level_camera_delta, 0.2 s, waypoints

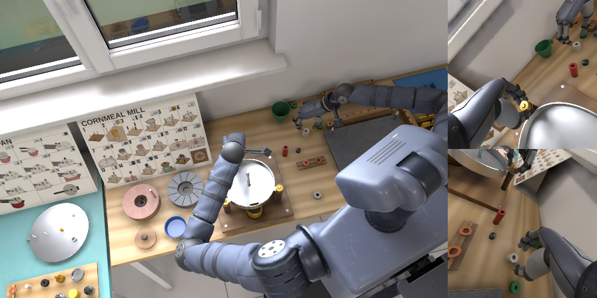R 207 1248 762, 0 100 0, -99 0 13, 35, tips 15 22 124, 24 72 125, 6 72 125, -10 40 66, -21 39 60. L -49 1185 623, -1 100 0, -2 0 -100, 15, tips 16 -32 123, 24 -63 125, 6 -63 124, -10 -40 60, -21 -39 54. Base. Camera 1307, -8 88 48, 100 9 0

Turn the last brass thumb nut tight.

R501500500500500500501t500500500i500500500m500500500r500500500l500500500 L501500499501549499485t504465482i496520492m499517492r500499497l500499498
